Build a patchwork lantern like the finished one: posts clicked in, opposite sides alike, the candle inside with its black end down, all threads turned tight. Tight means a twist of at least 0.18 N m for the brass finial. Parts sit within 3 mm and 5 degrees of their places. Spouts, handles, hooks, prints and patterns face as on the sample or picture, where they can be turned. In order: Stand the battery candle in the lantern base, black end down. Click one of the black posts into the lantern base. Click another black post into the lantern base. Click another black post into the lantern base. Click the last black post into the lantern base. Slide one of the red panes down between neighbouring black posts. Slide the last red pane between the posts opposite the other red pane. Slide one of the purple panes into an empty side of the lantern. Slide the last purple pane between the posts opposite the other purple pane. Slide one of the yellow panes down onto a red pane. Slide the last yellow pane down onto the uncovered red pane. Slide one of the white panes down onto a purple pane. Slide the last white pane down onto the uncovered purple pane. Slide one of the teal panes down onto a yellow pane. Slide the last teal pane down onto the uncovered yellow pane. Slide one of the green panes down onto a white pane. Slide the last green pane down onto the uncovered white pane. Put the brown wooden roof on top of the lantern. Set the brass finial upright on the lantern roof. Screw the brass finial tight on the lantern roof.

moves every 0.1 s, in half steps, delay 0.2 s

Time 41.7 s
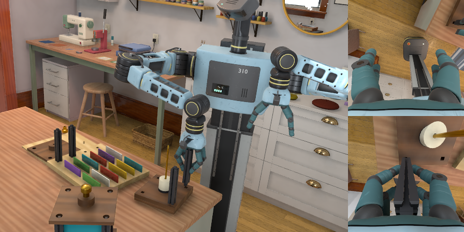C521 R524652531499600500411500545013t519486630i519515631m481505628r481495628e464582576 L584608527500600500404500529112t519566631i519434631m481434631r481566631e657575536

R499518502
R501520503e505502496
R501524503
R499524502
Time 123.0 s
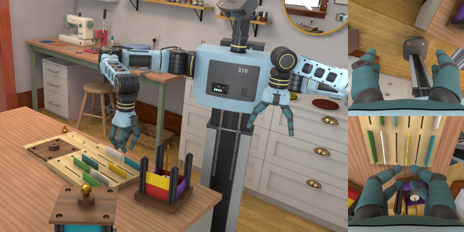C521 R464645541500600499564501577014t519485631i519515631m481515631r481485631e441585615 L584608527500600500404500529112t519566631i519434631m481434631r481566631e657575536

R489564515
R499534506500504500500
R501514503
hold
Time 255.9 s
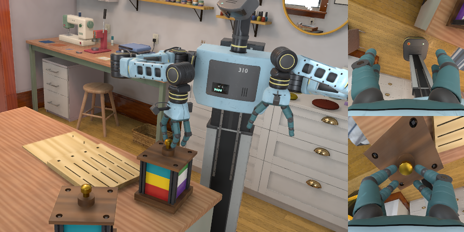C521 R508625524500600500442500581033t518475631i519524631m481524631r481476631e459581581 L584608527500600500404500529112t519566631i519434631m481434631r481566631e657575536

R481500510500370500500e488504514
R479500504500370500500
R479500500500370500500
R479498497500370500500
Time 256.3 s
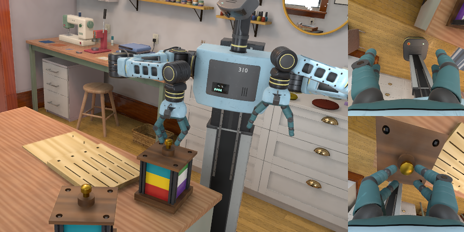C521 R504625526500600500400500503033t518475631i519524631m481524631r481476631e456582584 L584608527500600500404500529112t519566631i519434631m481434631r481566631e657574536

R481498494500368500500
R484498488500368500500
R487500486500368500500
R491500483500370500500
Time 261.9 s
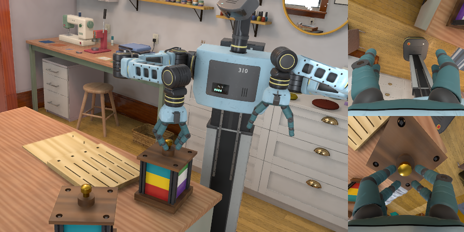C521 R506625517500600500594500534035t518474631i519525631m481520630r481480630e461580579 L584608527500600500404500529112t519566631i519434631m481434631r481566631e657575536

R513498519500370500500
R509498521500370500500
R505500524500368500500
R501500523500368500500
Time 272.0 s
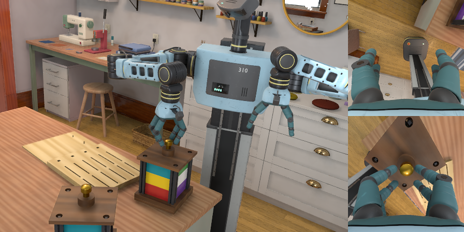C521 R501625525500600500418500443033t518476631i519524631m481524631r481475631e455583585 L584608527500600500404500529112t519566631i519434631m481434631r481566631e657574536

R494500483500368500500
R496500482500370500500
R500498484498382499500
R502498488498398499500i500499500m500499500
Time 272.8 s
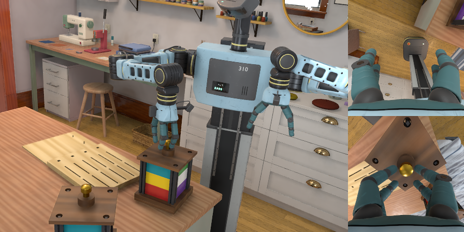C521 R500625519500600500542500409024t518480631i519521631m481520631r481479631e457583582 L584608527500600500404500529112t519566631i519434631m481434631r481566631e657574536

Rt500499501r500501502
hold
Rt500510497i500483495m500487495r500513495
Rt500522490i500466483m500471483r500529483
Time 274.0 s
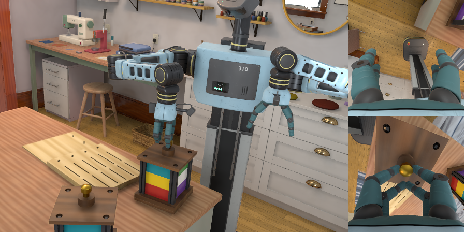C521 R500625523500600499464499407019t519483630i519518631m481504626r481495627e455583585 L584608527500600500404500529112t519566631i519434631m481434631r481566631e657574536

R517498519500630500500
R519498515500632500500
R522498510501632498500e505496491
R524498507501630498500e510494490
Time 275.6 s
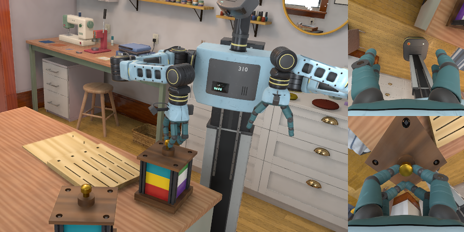C521 R508626522500600501476499597019t519483630i519518631m481504626r481495627e460583580 L584608527500600500404500529112t519566631i519434631m481434631r481566631e658574536

R505498496500558500500
R504498493500560500500t499529484i501456468m500470477
R503498495499560502500
R503498495499560502500i501456468
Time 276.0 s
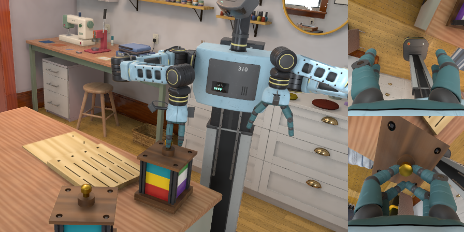C521 R508626521500600501512499599019t519483630i519517631m481504626r481495627e460583579 L584608527500600500404500529112t519566631i519434631m481434631r481566631e658574536

R503498495500550500500i501456468
R504498497498536499500i501457469
R503498499498526499500i501457469
R503498502500500500500i501457469
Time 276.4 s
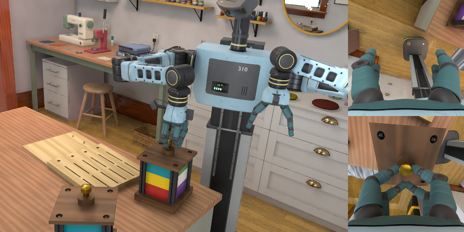C521 R508626519500600500543500590019t518482630i519517631m481504626r481495627e461583579 L584608527500600500404500529112t519566631i519434631m481434631r481566631e658574536

Ri501457469
Ri501457469
Rt500529485i501457469
Ri501456469
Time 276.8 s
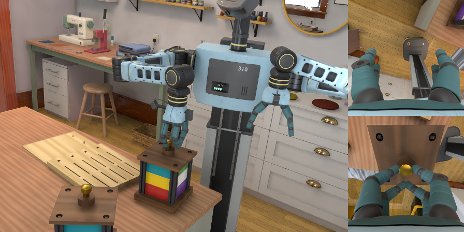C521 R508626519500600501543499590019t518482630i519517631m481504626r481495627e461583579 L584608527500600500404500529112t519566631i519434631m481434631r481566631e658574536

Ri501457469r500530477
R503498502500504500500i501457469
R502498501500514500500i501457469
R501498498500526500500i501457469
R499496497499534502500i501457469
R499496497499536502500i501457469m500471477
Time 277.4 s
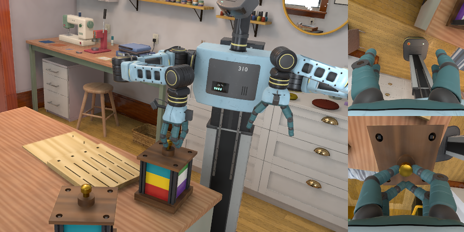C521 R508626519500600501548499588019t518482630i519517631m481504626r481495627e461583578 L584608527500600500404500529112t519566631i519434631m481434631r481566631e657574536

R499496497500532500500i501457469
R501496498500522500500i501457469
Ri501457468
Ri501457468
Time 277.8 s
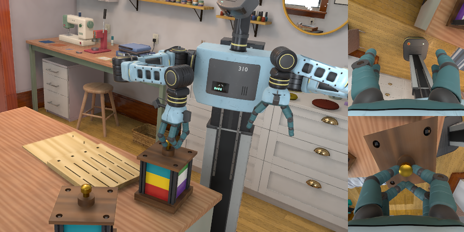C521 R507626518500600501565499576019t518482630i519517631m481504626r481495627e461583578 L584608527500600500404500529112t519566631i519434631m481434631r481566631e657574536

Ri501457468
Ri501457468
Ri501457468
R502496501498506499500i501457468
R500496500498514499500i501457468
R501496498500522500500
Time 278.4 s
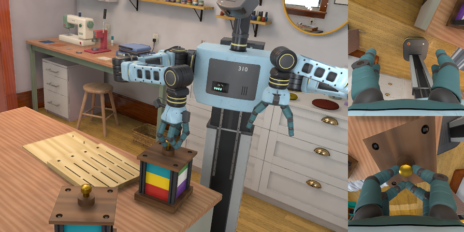C521 R507626518500600501567499574019t518482630i519517631m481504626r481495627e461583578 L584608527500600500404500529112t519566631i519434631m481434631r481566631e657574536

R499496497500530500500
R499496497499534502500
R499496497499536502500
R497496498500536500500
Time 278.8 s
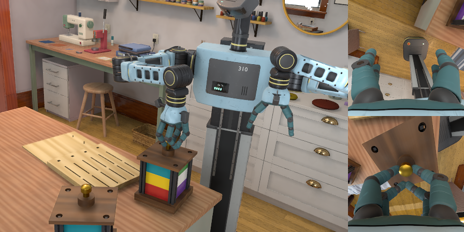C521 R506626518501600500577499564019t518482630i519517631m481504626r481495627e461583578 L584608527500600500404500529112t519566631i519434631m481434631r481566631e657574536

R497496498500536500500
R497496498500532500500
R498496499499528502500
R498496499499520502500
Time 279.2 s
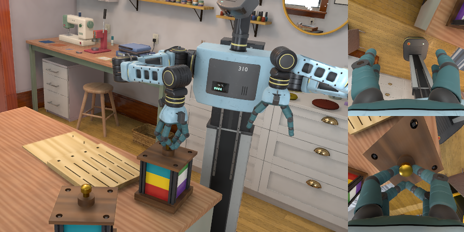C521 R506626517501600500589499545019t517482630i519517631m481504626r481495627e461583578 L584608527500600500404500529112t519566631i519434631m481434631r481566631e657574536

hold
hold
hold
R502494501t501520492i501468483m500479487r500521487
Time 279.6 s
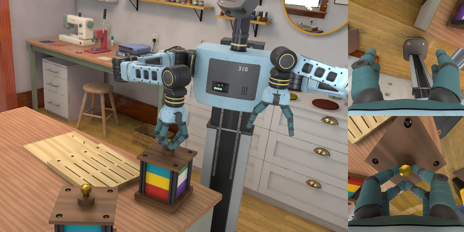C521 R505626517500600500593500536019t517482630i519517631m481504626r481495627e461583578 L584608527500600500404500529112t519566631i519434631m481434631r481566631e657574536

Rt500505498i500492497m500495497r500505497
Rt500499500i500502500m500502500r500499500
R500494500t500497500i500504500m500503500r500497500
R502494501500500500500t500494500i500506500m500509501r500491501
R502496501t501490500i500509500m500516503r500485502
Rt501493500i500507500m500517503r500484503
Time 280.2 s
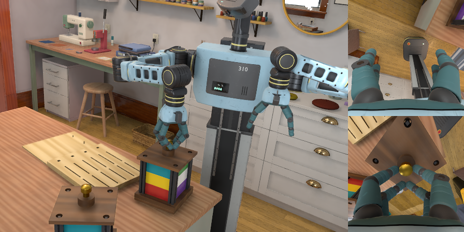C521 R505625517500600500594500535026t517479630i519521631m481508627r481491628e461583578 L584608527500600500404500529112t519566631i519434631m481434631r481566631e657574536

Rt501497501i500504500m500514503r500487503
R499496502
R499476502m500505501
R498452503r500498500
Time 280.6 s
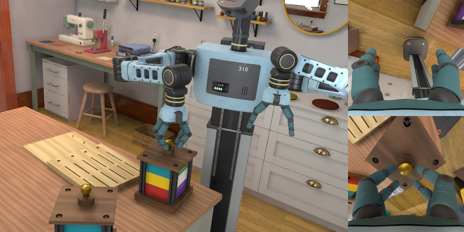C521 R505625517500600500594500535039t518472631i519528631m481524630r481475631e461583578 L584608527500600500404500529112t519566631i519434631m481434631r481566631e657574536

R490430510e497466505
R478422520t500495500i500505500m500506501r500493500e488454516
R453436535t500483499i500517500m500518500r500482500e470458536
R428456551t500472500i500528500m500529500r500471500e453470559
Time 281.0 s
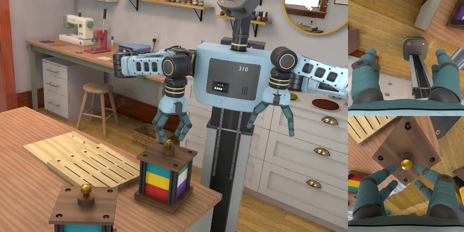C521 R504616517500600500594500535039t518472632i519528631m481527631r481473631e461580578 L584608527500600500404500529112t519566631i519434631m481434631r481566631e657574536

R411474560t500467500i500534500m500535500r500466500e444480574
R409484564e448488576
R425490552r500484499
R449494538
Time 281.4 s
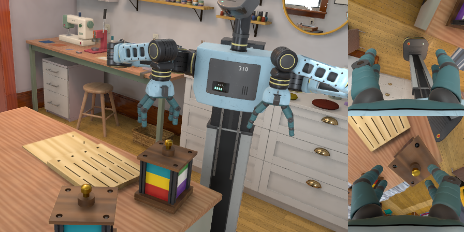C521 R490608527500600499594500535106t518438632i519560632m481560632r481440632e452573591 L584608527500600500404500529112t519566631i519434631m481434631r481566631e658574536

R472498521
hold
hold
hold
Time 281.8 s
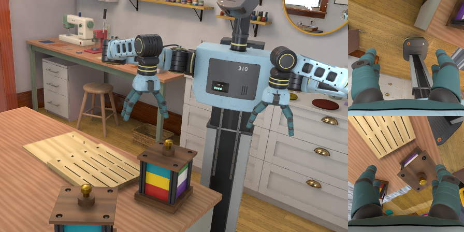C521 R482607532500600500594500535112t518434631i519566631m481566631r481434631e448573598 L584608527500600500404500529112t519566631i519434631m481434631r481566631e657574536

hold
hold
hold
hold
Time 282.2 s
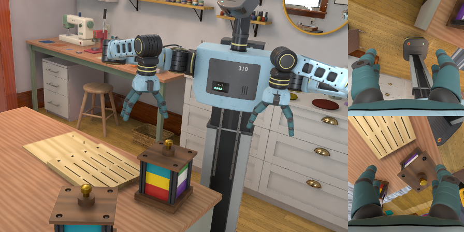C521 R482607532500600500593500535112t518434631i519566631m481566631r481433631e448573597 L584608527500600500404500529112t519566631i519434631m481434631r481566631e657574536

hold
hold
hold
R501498503
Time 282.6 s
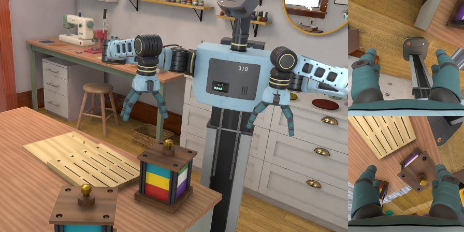C521 R482607532500600500593500535112t518434631i519566631m481566631r481433631e448573597 L584608527500600500404500529112t519566631i519434631m481434631r481566631e657574536

done
